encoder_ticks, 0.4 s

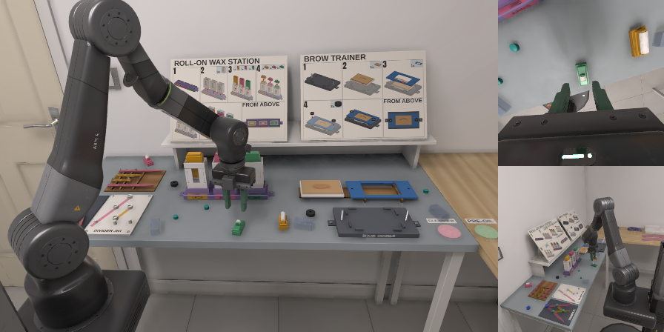R joints 40 37 95 0 48 -25, 363 -340 937, 0 0 -100, -27 -96 0, 38. Torso joints 485. Base. Camera -442 -462 1504, 87 8 -48, 7 -100 -5
2503,2466,3135,2049,2594,1769,38,485,0,0,2048

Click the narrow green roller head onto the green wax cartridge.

2512,2483,3142,2050,2567,1712,38,485,0,0,2048
